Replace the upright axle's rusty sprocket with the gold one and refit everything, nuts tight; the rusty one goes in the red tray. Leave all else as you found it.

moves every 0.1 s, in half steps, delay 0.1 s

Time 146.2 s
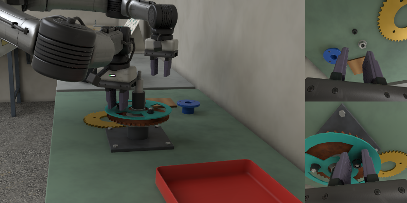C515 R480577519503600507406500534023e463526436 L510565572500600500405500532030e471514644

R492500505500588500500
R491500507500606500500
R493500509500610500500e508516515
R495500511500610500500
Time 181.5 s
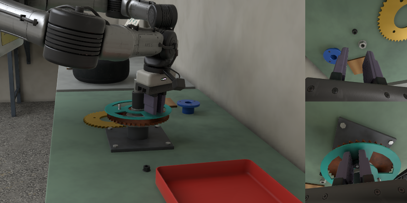C515 R505578513494600504443500418014e468521442 L510565572500600500405500532030e471514644

R503500512500392500500e514490519
R501500510500398500500e512488515
R501500508500436500500
R500500502500478500500
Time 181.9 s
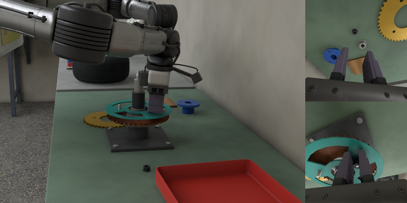C515 R505578515493600499515500401014e471519445 L510565572500600500405500532030e471514644

hold
hold
R500500500500500500510
R500500500500500500509
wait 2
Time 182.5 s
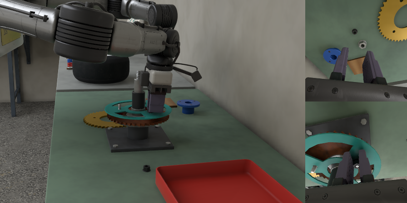C515 R505578515493600498520500402014e471519445 L510565572500600500405500532030e471514644

hold
hold
R500500500500508500500
R502500496500546500500
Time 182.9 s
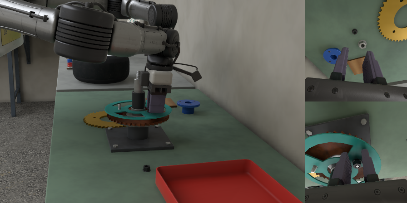C515 R505578515493600498519500402023e471519445 L510565572500600500405500532030e471514644

R501500492500588500500
R497500488500608500500e486506479
R495500488500610498500e486502479
R495500490500610500500e486502479
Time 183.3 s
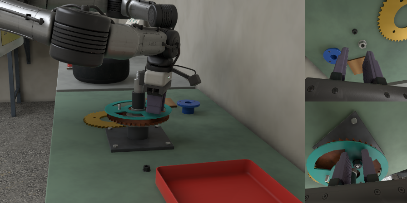C515 R505578514493600503455500411023e468521441 L510565572500600500405500532030e471514644

R493500493500610500500
R489500495500610500500
R490500497500610500500
R490500499500610500500
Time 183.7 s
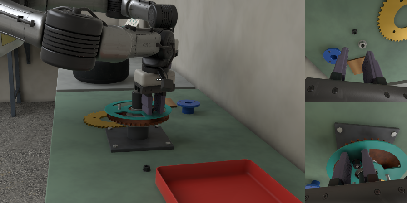C515 R503578512498600507403500474023e465523437 L510565572500600500405500532030e471514644

R490500501500602500484e493504493
R494500501500562500500e498498496
R498500500500522500500
hold
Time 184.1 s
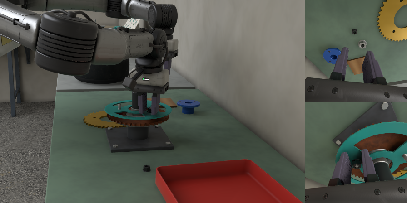C515 R502578512502600506405500532023e464523436 L510565572500600500405500532030e471514644

hold
hold
hold
hold
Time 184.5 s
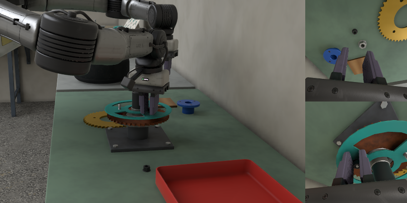C515 R502578512502600506406500533014e464523437 L510565572500600500405500532030e471514644

R500500500500492500500
R504500500500452500500
R508500499500412500500
R510500501500394500500
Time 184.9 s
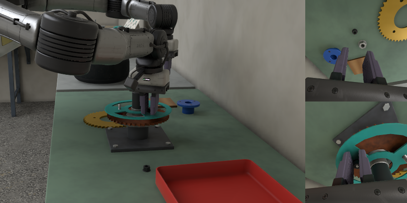C515 R502578512501600507400500508014e465523437 L510565572500600500405500532030e471514644

R510500503500390500500
R509500505500390500500e514490517
R509500507500390500500e516486518
R507500509500390500500e516488520
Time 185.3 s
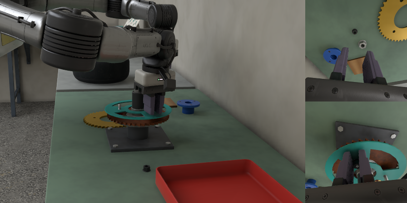C515 R505578513495600505427500432014e467521440 L510565572500600500405500532030e471514644

R505500510500392500500
R503500512500390500500
R501500510500398500510
R499500508500436500509
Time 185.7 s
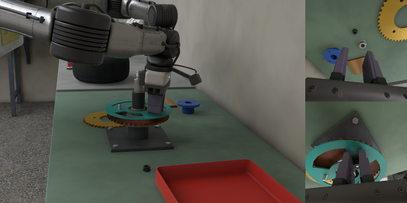C515 R506578515493600500501500400014e470520444 L510565572500600500405500532030e471514644

hold
hold
R500500500500500500500
hold
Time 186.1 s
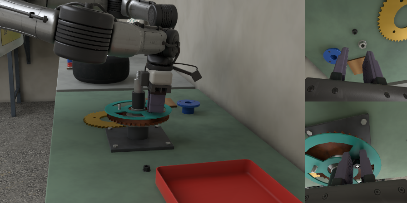C515 R505578516493600499519500402023e471520445 L510565572500600500405500532030e471514644

R500500498500508500500
R499500494500548500500
R499500492500588500500e490500485
R499500490500606500500e488500481
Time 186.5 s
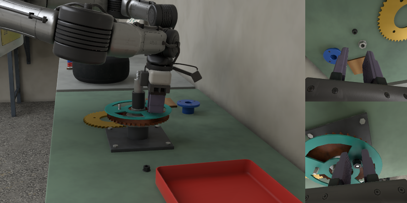C515 R505578515493600500495500400023e469520443 L510565572500600500405500532030e471514644

R497500490500608500500e486504479
R495500490500610500500e486508481
R491500491500610500500e486506481
R489500495500610500500e486506481
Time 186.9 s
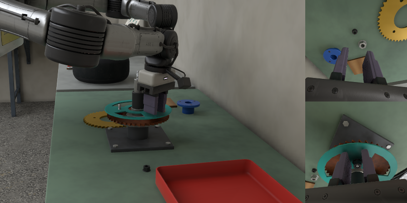C515 R504577513496600506423500437023e466521439 L510565572500600500405500532030e471514644

R490500497500610500500e489508487
R490500499500610500500e491508491
R490500499500602500484e493506493
R494500501500564500500
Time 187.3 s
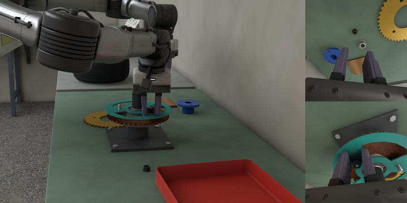C515 R502577512501600507401500514023e464523437 L510565572500600500405500532030e471514644

R498500500500522500500
hold
hold
hold
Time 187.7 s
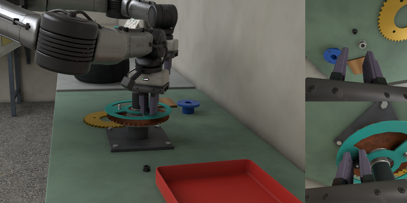C515 R502578512503600506405501532014e464523436 L510565572500600500405500532030e471514644

R500500500500492500500
R504500500500454500500
R508500501500412500500
R510500503500394500500
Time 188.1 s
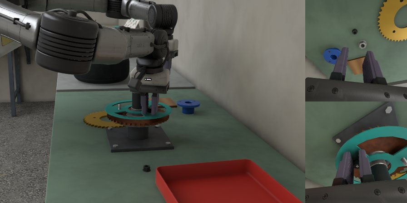C515 R503577512500600507400500498014e465523437 L510565572500600500405500532030e471514644

R510500503500390500500
R509500505500390500500e514488517
R509500507500390500500e516488520
R507500509500390500500e516488520
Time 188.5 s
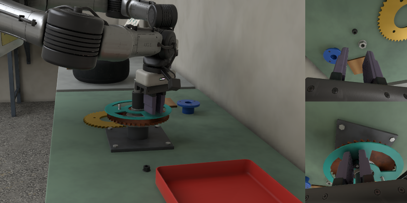C515 R505577513495600505435500424014e467521440 L510565572500600500405500532030e471514644

R505500512500392500500
R501500512500390500500
R499500512500396500500
R499500508500436500500
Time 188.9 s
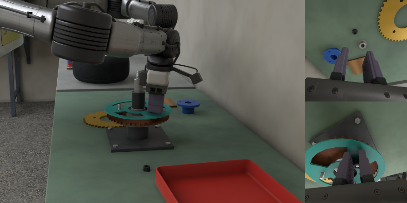C515 R506577515493600499510500401014e470519444 L510565572500600500405500532030e471514644

R498500502500480500500
hold
R500500500500500500500
hold
R500500500500500500510
R500500500500500500509
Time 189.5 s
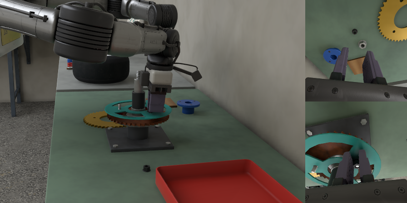C515 R506577515493600499519500402014e471519445 L510565572500600500405500532030e471514644

hold
hold
hold
hold
R500500500500508500500
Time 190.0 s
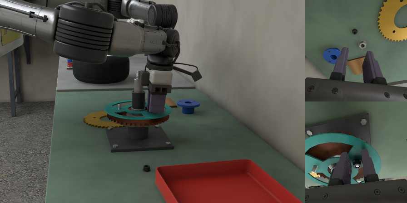C515 R506577515493600499519500402023e471519445 L510565572500600500405500532030e471514644

R500500496500546500500
R499500490500588500500e490502485
R497500488500606500500e488500481
R497498490500610500500
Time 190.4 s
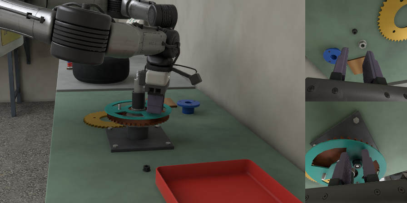C515 R505577514493600503465500406023e469520442 L510565572500600500405500532030e471514644

R495500492500610500500
R493500493500610500500
R489500493500610500500
R489500495500610500500e488502485
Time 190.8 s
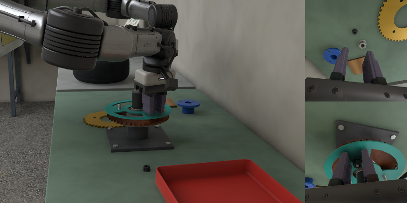C515 R504577512498600507407500464023e465522438 L510565572500600500405500532030e471514644

R490500499500610500500e493500491
R490500501500602500484
R494502501500562500500
R498500500500522500500
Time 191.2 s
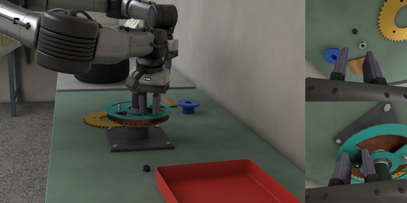C515 R502577512503600507405500531023e464523436 L509565572500600500405500532030e471514644

hold
hold
hold
R500500500500492500500
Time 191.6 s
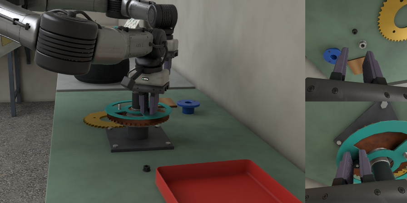C515 R502577512503600507405500532014e464523436 L510565572500600500405500532030e471514644

R504500500500454500500
R508500499500412500500
R510500501500394500500
R510500503500392500500e514488517
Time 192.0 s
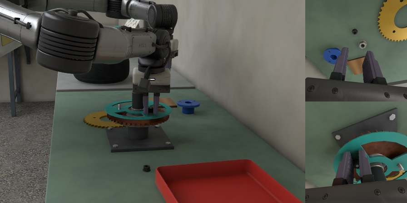C515 R503577512499600507403500478014e465522437 L510565572500600500405500532030e471514644

R509500505500390500500e514484515
R509500507500390500500
R507500509500390500500
R505500512500390500500
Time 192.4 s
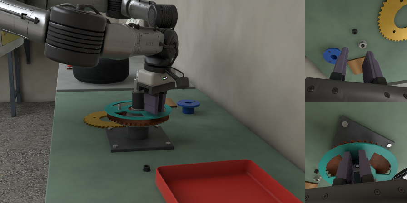C515 R505577513494600504451500413014e468520441 L510565572500600500405500532030e471514644

R501500512500390500500
R501500510500398500510e512492517
R499500506500436500509e509490513
hold
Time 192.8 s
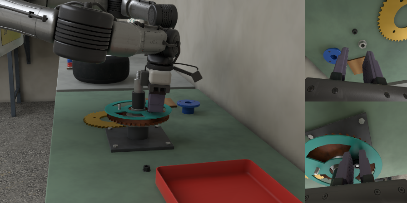C515 R505577515493600499518500402016e471519445 L510565572500600500405500532030e471514644

hold
R500500500500508500500
R502500496500546500500
R501500490500588500500
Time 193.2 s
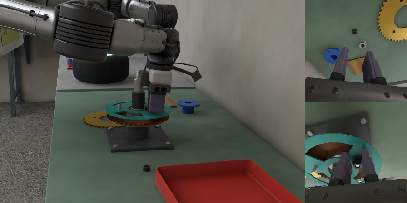C515 R506577515493600500504500400023e470519444 L510565572500600500405500532030e471514644

R497500488500606500500
R495500490500610500500e486504479
R495500490500610500500e486502479
R493500493500610500500e486506481
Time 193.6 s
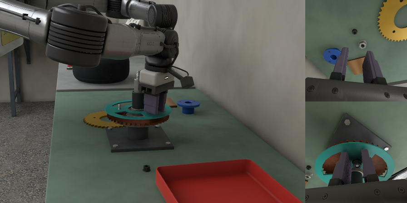C515 R505577513495600505430500429023e467521440 L510565572500600500405500532030e471514644

R489500495500610500500e486504481
R490500497500610500500
R490500499500610500500
R490500499500602500484
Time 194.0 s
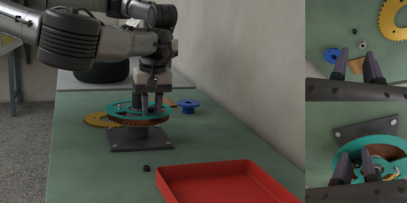C515 R503577512501600507400500505023e465522437 L510565572500600500405500532030e471514644

R494500501500564500500
hold
hold
R500500500
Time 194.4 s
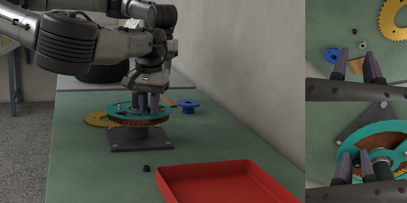C515 R502577512503600507405500532015e464523436 L510565572500600500405500532030e471514644

hold
R500500500500492500500
R504500500500454500500
R508500499500412500500e507488505
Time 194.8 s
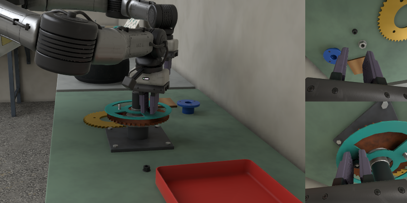C515 R502577512502600507402500518014e464523437 L510565572500600500405500532030e471514644

R510500501500394500500e509486507
R510500503500392500500e511490513
R511500505500390500500e514492517
R509500507500390500500e514496519
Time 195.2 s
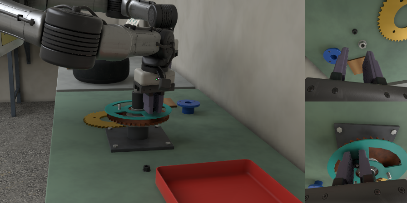C515 R504577513496600506420500440014e467520439 L510565572500600500405500532030e471514644

R507500509500390500500e514494519
R505500510500390500500e514492519
R503500512500390500500e514494521
R501500510500398500500e512494517
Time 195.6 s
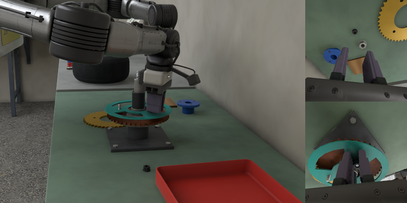C515 R505577515492600501491500400014e470519444 L510565572500600500405500532030e471514644

R501500506500438500500
R500500502500478500500
hold
hold
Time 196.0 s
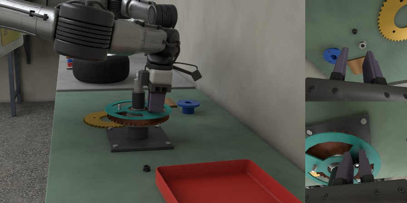C515 R505577515492600498520500402014e471519445 L510565572500600500405500532030e471514644

R500500500500502498510
R500500500500500498509
R500502500500500500500
hold
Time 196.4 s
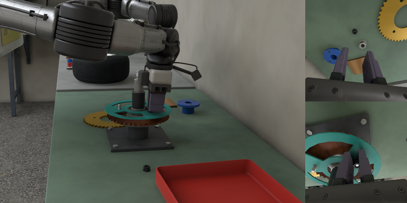C515 R505577515493600498519500402022e471519445 L510565572500600500405500532030e471514644

R500500500
hold
R500498500500508500500
R500500496500546500500
R499500492500588500500
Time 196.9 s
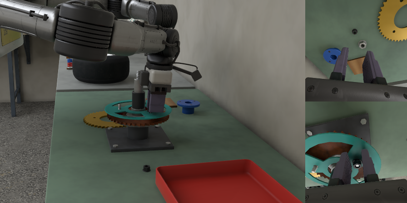C515 R505577515493600499512500401023e470519444 L510565572500600500405500532030e471514644

R499500488500606500500e488504483
R497500488500608500500e486502479
R495500490500610500500e486502479
R491502493500610500500
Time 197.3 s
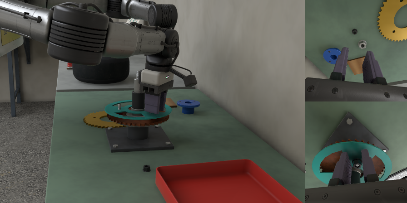C515 R505577513494600504438500422023e467520440 L510565572500600500405500532030e471514644

R489500495500610500500
R490500497500610500500
R490500499500610500500
R490500501500602500484e493504493
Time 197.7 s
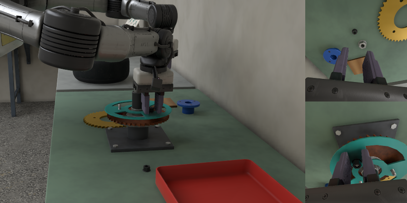C515 R503577512500600507400500494023e465523437 L510565572500600500405500532030e471514644

R494500501500564500500
R498500500500522500500
hold
hold
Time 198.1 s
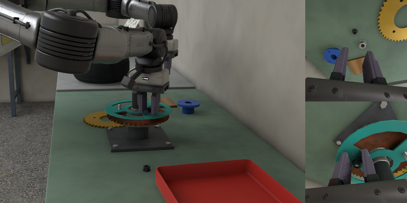C515 R502577512502600506405500533023e464523436 L510565572500600500405500532030e471514644

hold
hold
hold
hold
